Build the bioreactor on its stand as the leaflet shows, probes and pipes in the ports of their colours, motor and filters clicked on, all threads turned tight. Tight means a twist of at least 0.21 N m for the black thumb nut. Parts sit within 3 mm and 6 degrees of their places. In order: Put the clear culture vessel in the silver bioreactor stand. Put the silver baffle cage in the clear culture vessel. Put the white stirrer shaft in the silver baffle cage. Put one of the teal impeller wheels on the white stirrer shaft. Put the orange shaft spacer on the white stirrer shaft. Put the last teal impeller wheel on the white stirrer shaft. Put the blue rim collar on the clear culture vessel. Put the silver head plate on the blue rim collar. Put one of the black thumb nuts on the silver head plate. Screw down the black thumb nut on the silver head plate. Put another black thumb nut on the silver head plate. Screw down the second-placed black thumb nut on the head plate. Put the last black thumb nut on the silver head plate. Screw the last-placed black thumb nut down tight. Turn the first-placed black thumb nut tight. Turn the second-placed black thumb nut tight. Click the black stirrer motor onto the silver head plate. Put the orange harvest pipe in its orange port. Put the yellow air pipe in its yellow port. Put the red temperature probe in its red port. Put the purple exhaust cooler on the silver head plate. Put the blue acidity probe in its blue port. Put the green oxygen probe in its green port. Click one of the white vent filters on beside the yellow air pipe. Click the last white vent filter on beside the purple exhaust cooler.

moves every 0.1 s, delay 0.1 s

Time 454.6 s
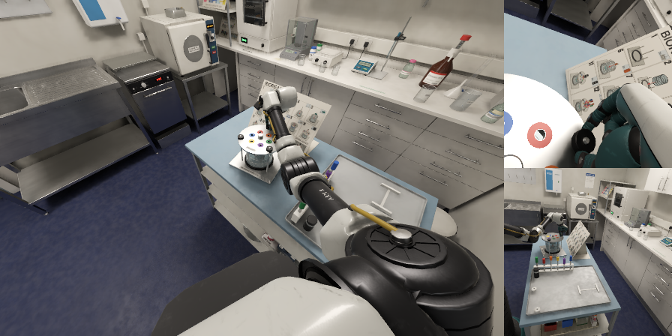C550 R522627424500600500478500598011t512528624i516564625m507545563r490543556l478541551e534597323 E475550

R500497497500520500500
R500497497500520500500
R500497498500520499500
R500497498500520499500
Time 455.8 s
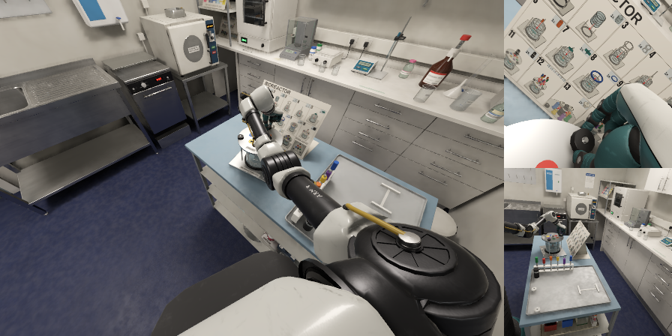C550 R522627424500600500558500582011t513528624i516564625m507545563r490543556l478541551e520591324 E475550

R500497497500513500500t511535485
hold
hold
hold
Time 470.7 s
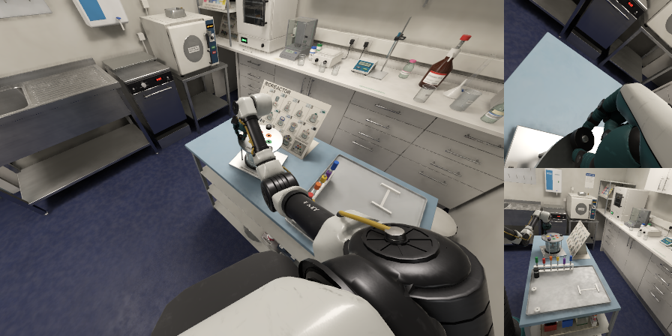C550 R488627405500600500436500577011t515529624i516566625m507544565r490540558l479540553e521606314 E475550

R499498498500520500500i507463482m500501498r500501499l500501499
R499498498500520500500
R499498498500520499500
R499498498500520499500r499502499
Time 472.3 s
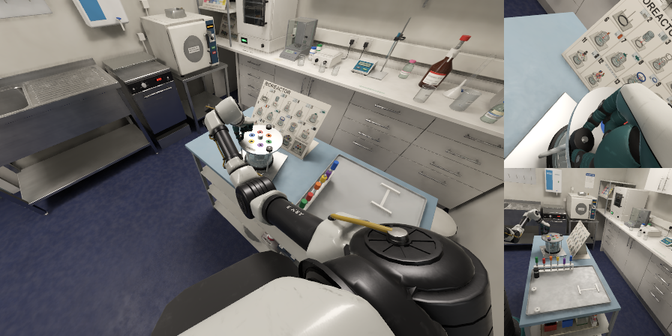C550 R488627405500600500540500591011t515528624i515565625m507545563r490543556l478541551e503602309 E475550

R500497499500520499500
R500497499500519500500
R500498499500520500500
R499498499500520500500
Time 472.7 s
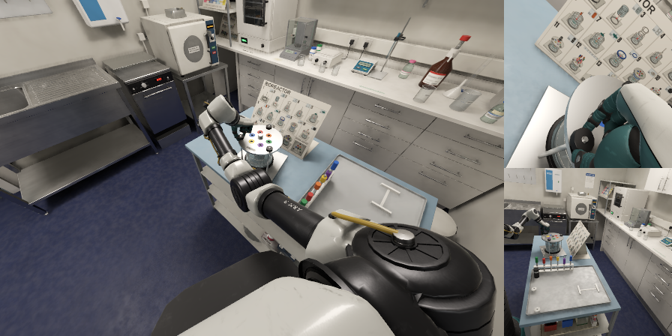C550 R488627405500600500564500577011t515528624i515565625m507545563r490543556l478541551e500596312 E475550

R499497499500515500500
hold
R500498499500502500500
hold
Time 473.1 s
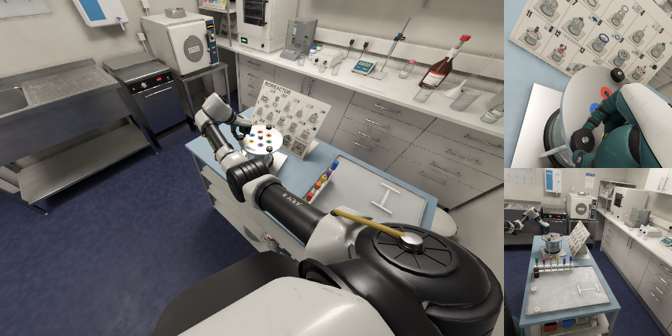C550 R488627405500600500578500562011t514528624i515565625m507545563r490543556l478541551e498590315 E475550

hold
Rt504525491i505474490
Rt501508498i501492498
Rt500499500i499501500
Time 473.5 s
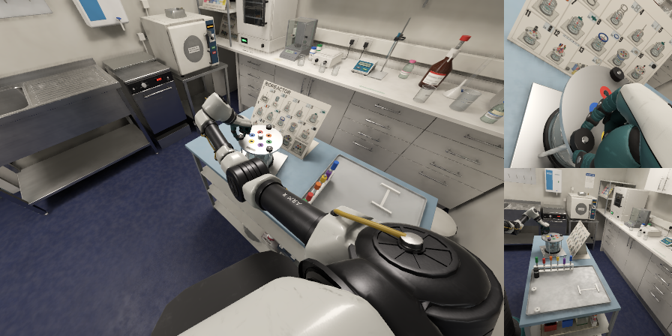C550 R488627405500600500578500562012t514528624i520564626m507545563r490543556l478541551e498590315 E475550

Rt500497500i495504500
Rt501495500i498505500m500500501
Rt502493500i499508500m500499505r500499502l501498503
Rt502494500i499505499m500499506r500498506l501498505
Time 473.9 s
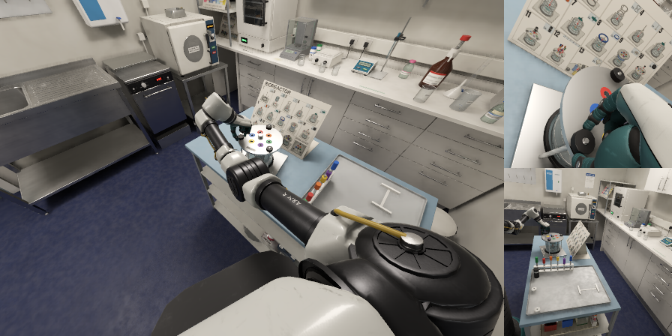C550 R488627405500600500578500562019t513523624i515570626m507544563r490543556l478541551e498590315 E475550

Rt501498501i500502500m500500506r500499505l500499504
R500498498501496500500m500500506r500497504l500500502
R499498498500482500500t500502500m499500505r500498503l500500502
R499498498500467500500r500499503
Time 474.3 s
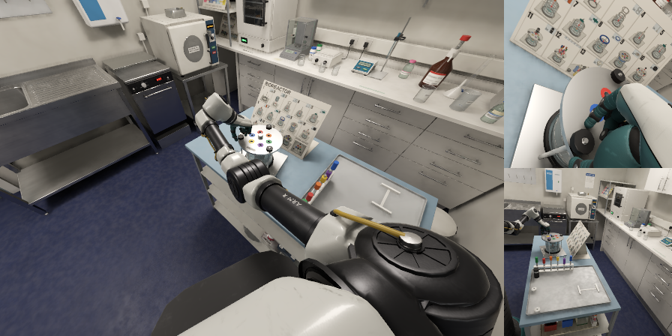C550 R488627405500600500575500566024t515519625i515573626m507544571r490540562l478540556e499591314 E475550

R500498498500457500500m500500502
R501498498500453500500r500500502l501500502
R500498498500452500500r500501502
R500498499500452500500
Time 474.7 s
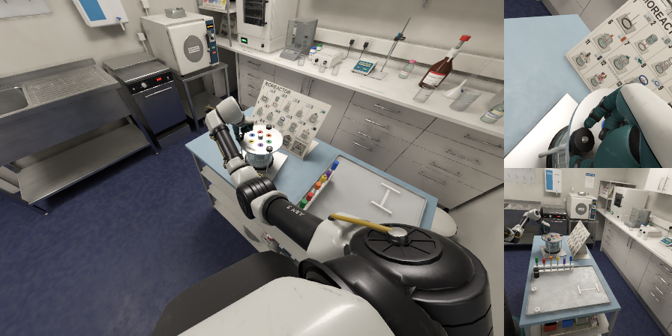C550 R488627405500600500526500597023t515521624i515573626m506543574r490539565l479539558e504603309 E475550

R499498499500453500500l500500501
R499498499500452501500
R499499498500452501500
R500498498500454501500
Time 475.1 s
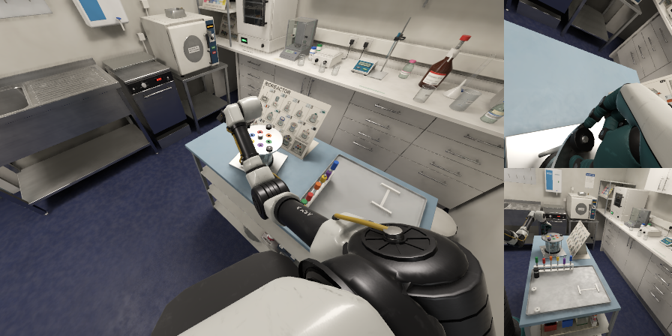C550 R488627405501600500460500592023t515521624i515573626m507543574r490540566l478539559e514607310 E475550

R500497499500469501500
R500498499500487501500
hold
hold
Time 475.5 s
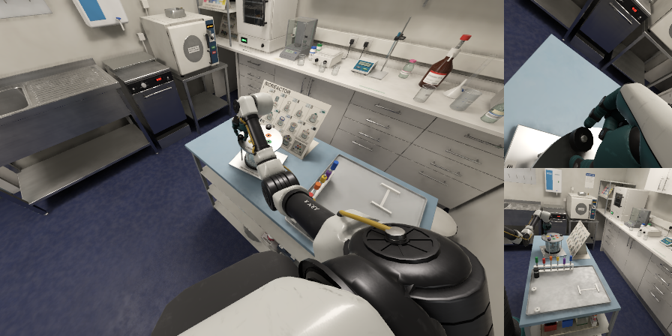C550 R488627405500600501430500572023t515521624i515573626m507543574r490540566l478539559e521605315 E475550

R499498498
R499498498499500500500
hold
R499498498t500504500i500494500
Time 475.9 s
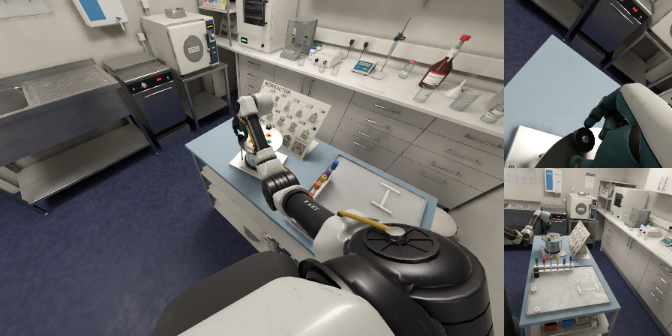C550 R488627405500600500430500572023t515521624i515573626m507543574r490540566l478539559e521605315 E475550

hold
Rt500504500i500494500
Rt500504500i500494500
Rt500504500i500498499
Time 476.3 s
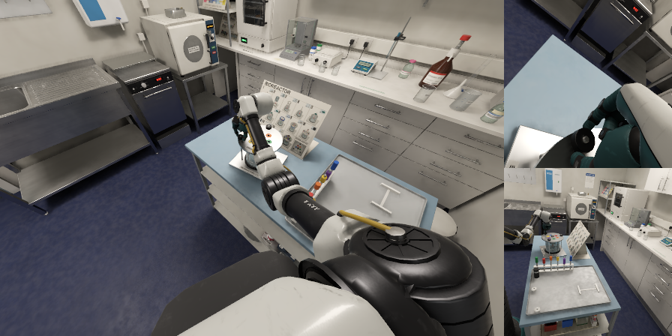C550 R488627405500600500431500572016t515525624i515568626m507543574r490540566l478539559e521605315 E475550

Rt500504500i500499499
Rt501505499i501491498
Rt502518494i504476493m500500497r500500498l501500498
Rt503531488i506464485r500500497
Rt504535485i507461481m500500497r500500497l501500497
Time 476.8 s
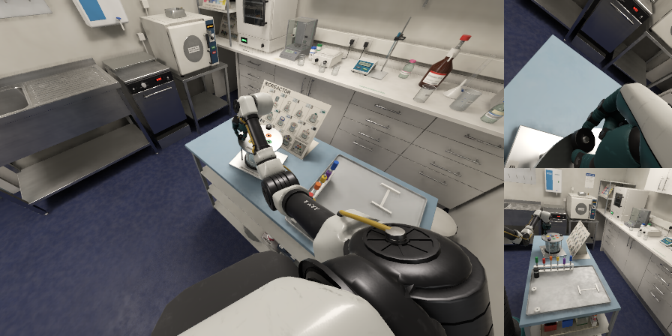C550 R488627405500600500431500572012t515528624i516566626m507543573r490540565l479539558e521605315 E475550

Rm500500497r500500497
Ri506463482m500500497r500500497l500500498
Rm500500497r500500497l500500498
Rt506535485m500500497r500500497l500500498
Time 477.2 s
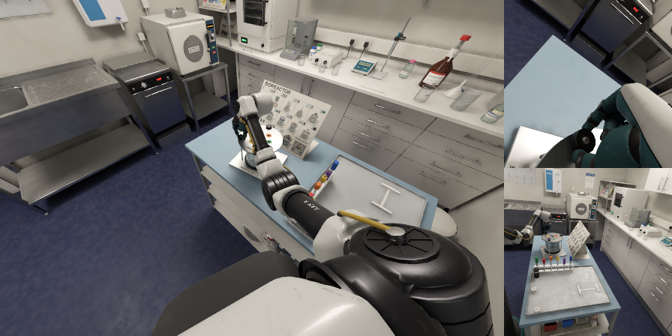C550 R488627404500600500430500572011t514529624i516565626m507544569r490540561l479539556e521605315 E475550

hold
R500498498500501499500m500500497r500501497l500501498
R500498498500507499500
R500498498500514500500
R500498498500519500500m500501498r500501499l500501498
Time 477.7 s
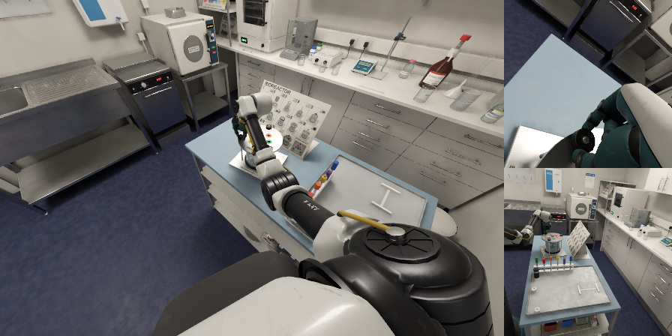C550 R488627404500600500433500574011t514529624i516565626m507544565r490541558l478540553e521605315 E475550

R500498498500520500500
R500498498500520499500
R500498498500520499500r499501499
R500498498500521499500
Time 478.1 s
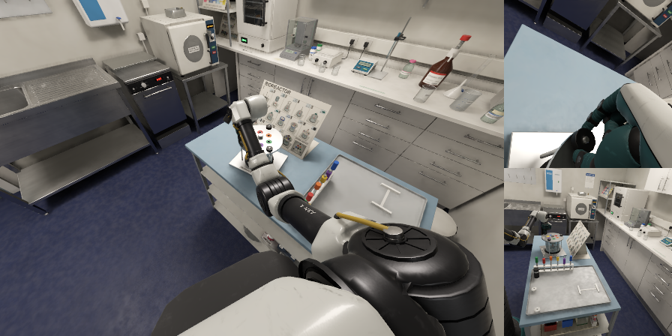C550 R488627404500600500454500589011t514529624i516565626m507545563r490541557l478541551e517607312 E475550

R500498498500520499500
R500498498500516499500t508535485r500501499
R501498498500511500500
R501498498500508500500t510535485r500501500
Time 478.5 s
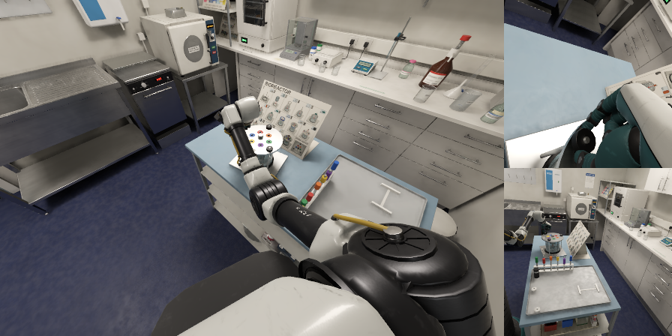C550 R488627404500600499478501598011t512529624i516565626m507545563r490542556l478541551e513607309 E475550

R501498498500508499500
R501498498500507499500
R500498498500507499500t511535484i506463482
R500498498500507500500
